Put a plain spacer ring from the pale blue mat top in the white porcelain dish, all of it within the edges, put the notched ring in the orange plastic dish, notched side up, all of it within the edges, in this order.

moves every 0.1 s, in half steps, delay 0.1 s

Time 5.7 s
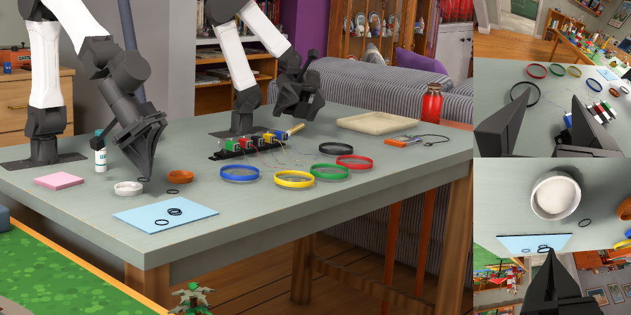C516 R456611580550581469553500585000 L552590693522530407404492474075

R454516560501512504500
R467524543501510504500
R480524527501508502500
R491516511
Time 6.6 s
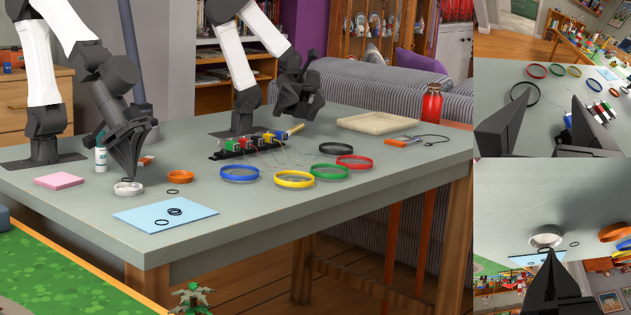C516 R449617589546582466559500581000 L552590693522530407404492474075

R497528502
R498524501
R497518500
R500516500
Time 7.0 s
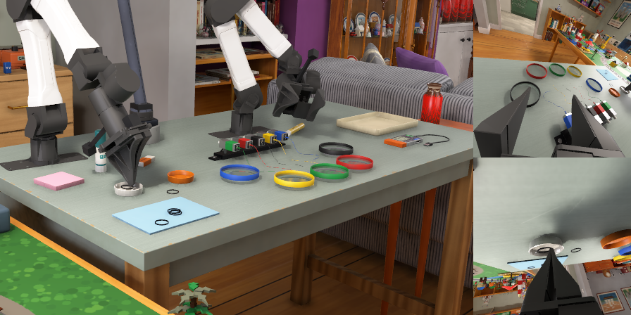C516 R448621590546582466559500581000 L552590693522530407404492474075

hold
hold
hold
R498504501501500502515
hold
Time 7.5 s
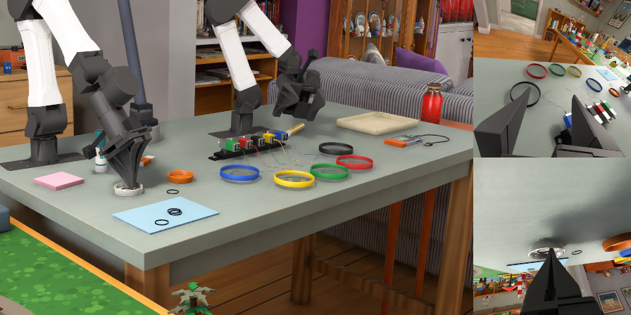C516 R449621589546582466559500581000 L552590693522530407404492474075

hold
hold
R496502501
R496490501
R500474503
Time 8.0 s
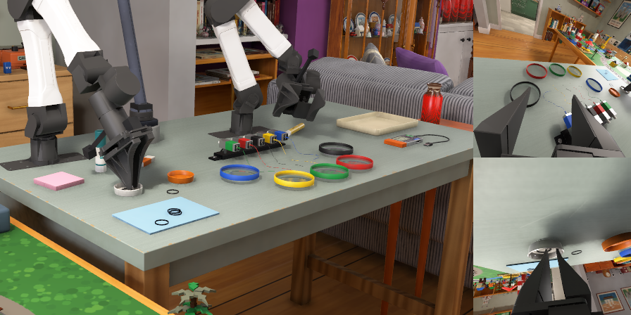C516 R448620590546583467559500581015 L552590693522530407404492474075

R513454501497500500500
R532442497
R563456494496500495500
R582482490
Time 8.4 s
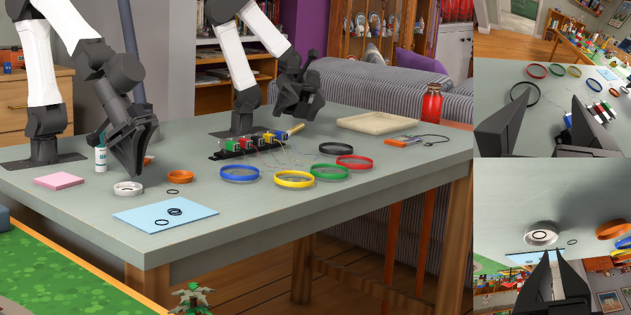C516 R454612589547581465559500581015 L552590693522530407404492474075

R577514491499502498500
R563530494499502498500
R542536497
R528530497498500497500
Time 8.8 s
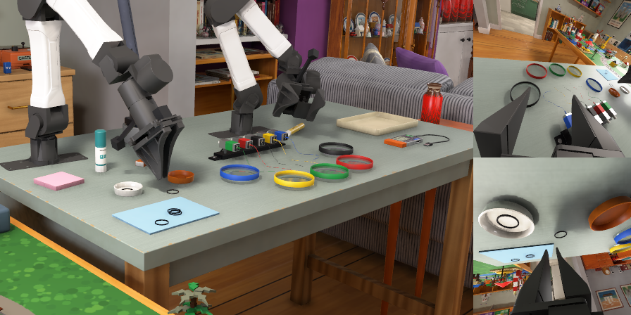C516 R466616588547581465560500580015 L552590693522530407404492474075

R515518497
hold
hold
hold
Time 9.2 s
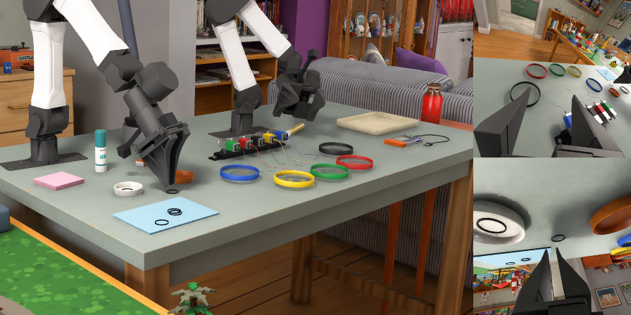C516 R469618588549579464559500580015 L552590693522530407404492474075

R516504496501500502500
R535502490501500504500
R552502480501500504500
R558502475
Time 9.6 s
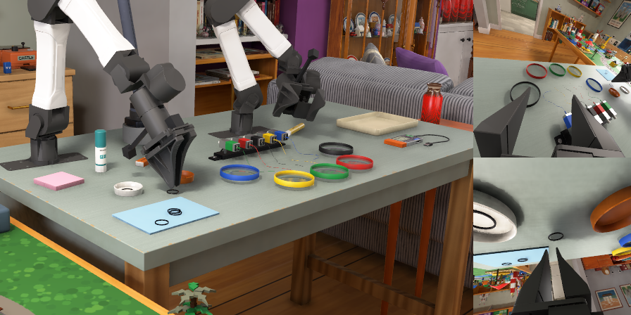C516 R474618586547581465559501581015 L552590693522530407404492474075

R552502477501500502500
R539500482502500503500
R520500490
R509502496
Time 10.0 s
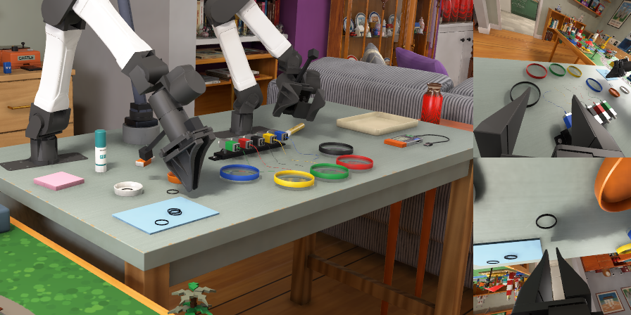C516 R482618582546581465559501581015 L552590693522530407404492474075

hold
hold
R487500507
R472502513499502498500
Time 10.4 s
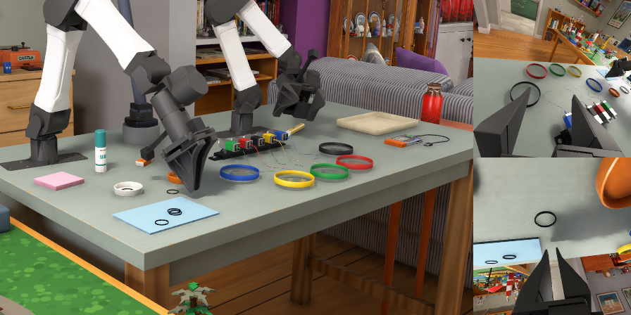C516 R480618582546582465559501581015 L552590693522530407404492474075

R452502525498500497500
R442500529496500495500
R448506523495500496500
R462514515496502495500
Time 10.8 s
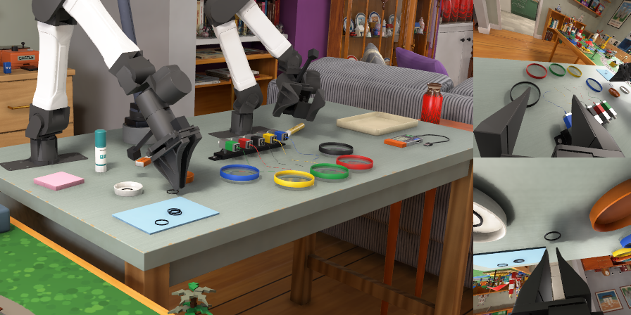C516 R471620587548580463559501581015 L552590693522530407404492474075

R477520509
R488518504
R497514500
R500514500
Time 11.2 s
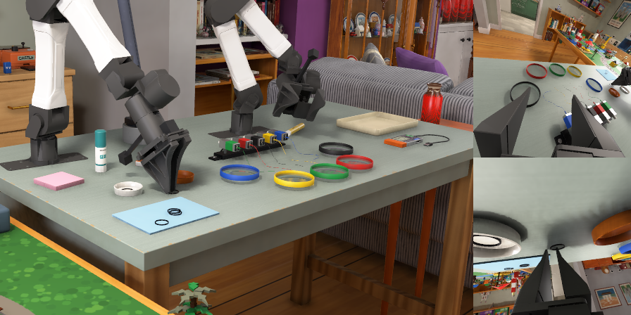C516 R469622588549579463560501580015 L552590693522530407404492474075

hold
R498514497
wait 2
R500514500500500500496
hold
R497514500500500500497
hold
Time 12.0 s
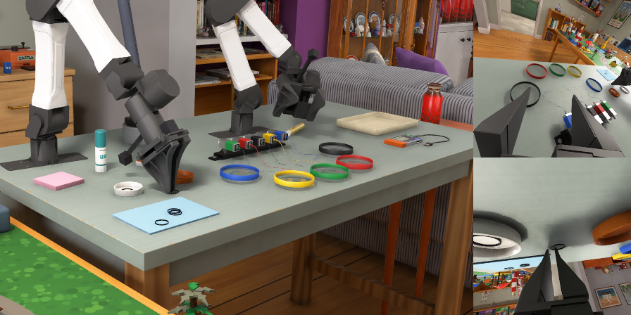C516 R469622588549578462560501580007 L552590693522530407404492474075

R497514500501500502497
hold
hold
hold
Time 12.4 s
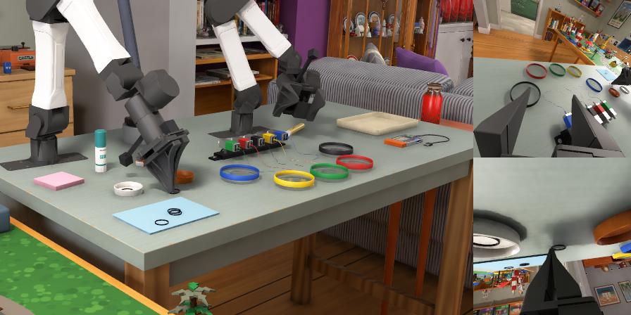C516 R469622588550578462560501580001 L552590693522530407404492474075

R495506504
R494490502502498503500
R493468507504494505500
R502442520502490503500
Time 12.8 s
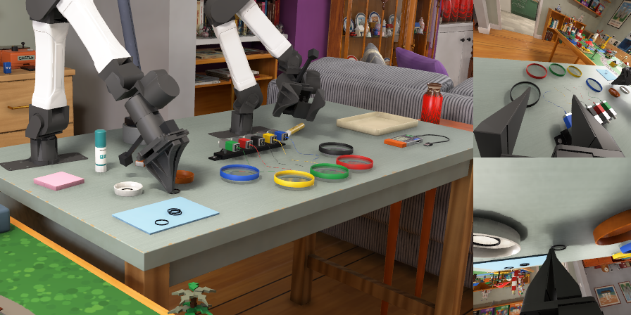C516 R469621588549579463559501581001 L552590693522530407404492474075

R509436540501488502500
R516450570500486500500
R514480588501486502500
R512504585502486503500
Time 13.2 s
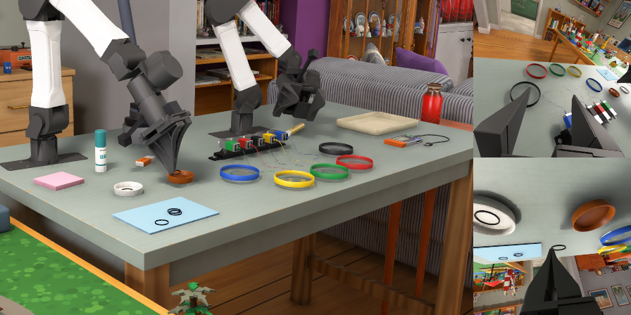C516 R470612598550580468552501585001 L552590693522530407404492474075

R506520567502490503500
R503526545502492503500
R503520525
R503512510
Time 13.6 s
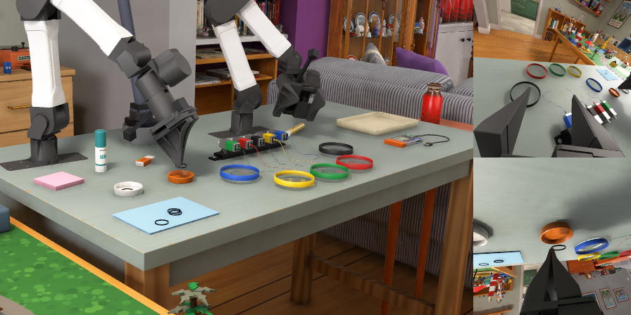C516 R472615610551582473546501589001 L552590693522530407404492474075

hold
hold
R496516498
R495526496
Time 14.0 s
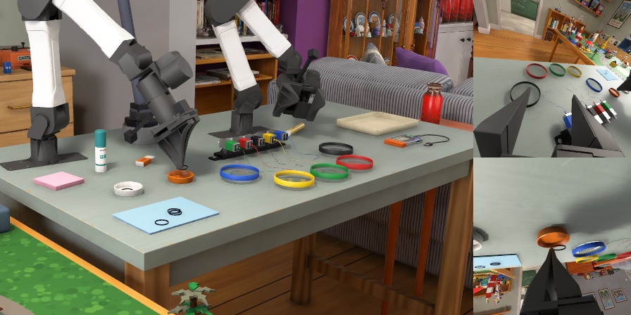C516 R472617610551581473546501589001 L552590693522530407404492474075

R495528496
R496520495
R499516496
R499514498
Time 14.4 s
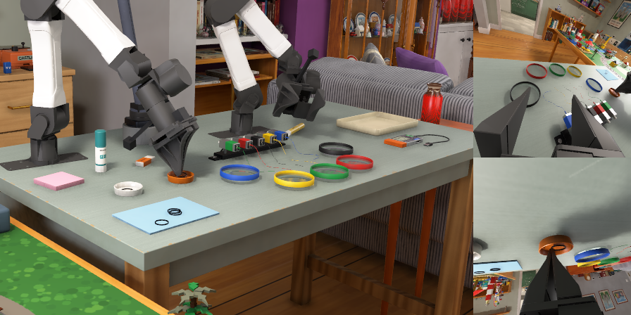C516 R472620609551582473546501589001 L552590693522530407404492474075

R499512498
hold
hold
hold
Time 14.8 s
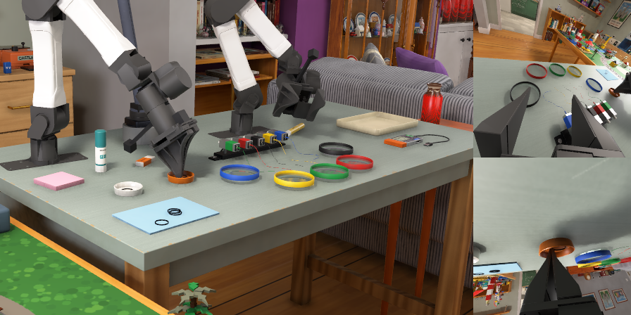C516 R472621609551581473546501589001 L552590693522530407404492474075

R497506500501498502514
hold
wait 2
R494498499
R494484499
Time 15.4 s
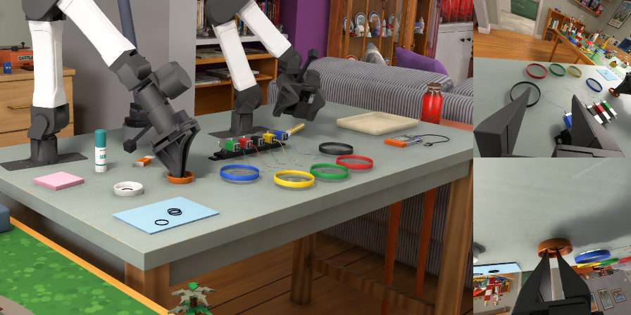C516 R472621609552581474545500589015 L552590693522530407404492474075

R493466500
R496450501
R498454501
R499472498
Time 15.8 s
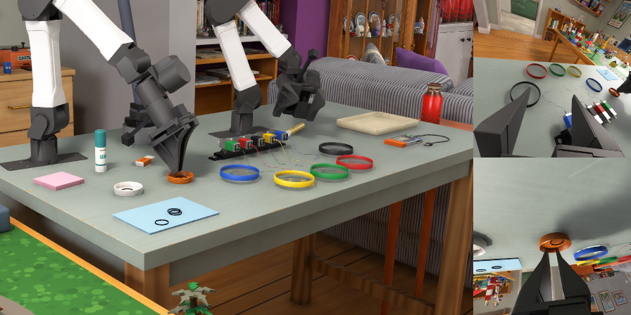C516 R471615610551582474545501589015 L552590693522530407404492474075

hold
hold
hold
R491472501499500498540
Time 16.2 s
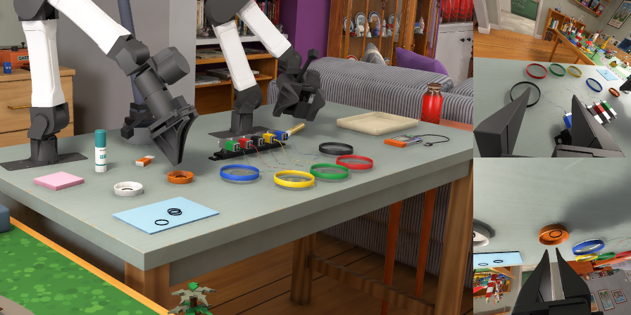C516 R470613610551582474545501589019 L552590693522530407404492474075

R479448505499500498540
R469422512499500498540
R464416516500500500524
R466426515
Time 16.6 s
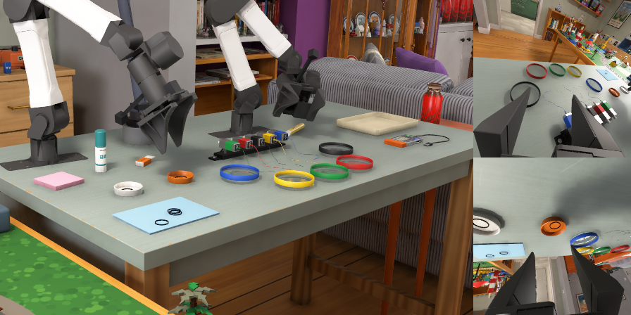C516 R465600612551582474545500589075 L552590693522530407404492474075

R472446513
R483470510
hold
hold
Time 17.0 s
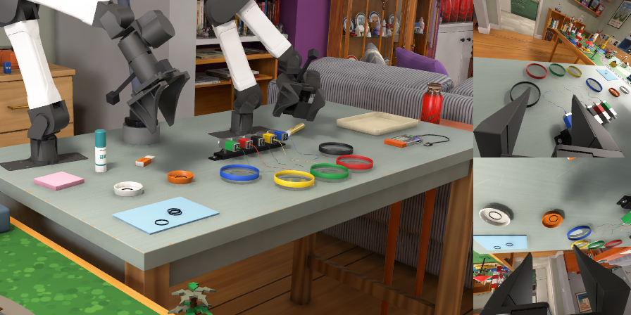C516 R461594614551582474545501589075 L552590693522530407404492474075

hold
hold
hold
hold
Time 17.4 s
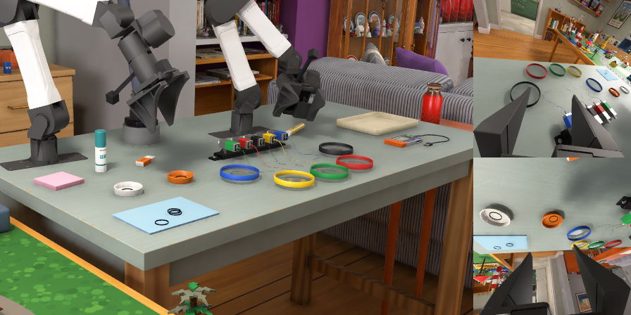C516 R461594614551582474545501589075 L552590693522530407404492474075

hold
hold
hold
hold
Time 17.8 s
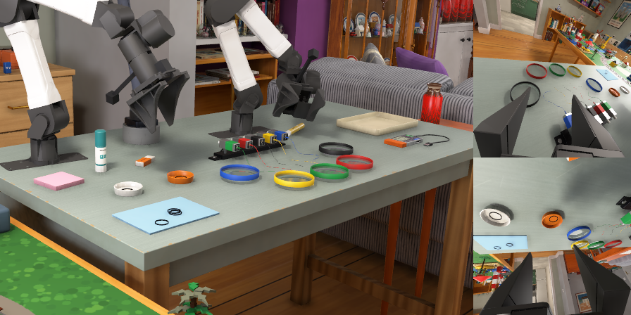C516 R461594614551582474545501589075 L552590693522530407404492474075

done
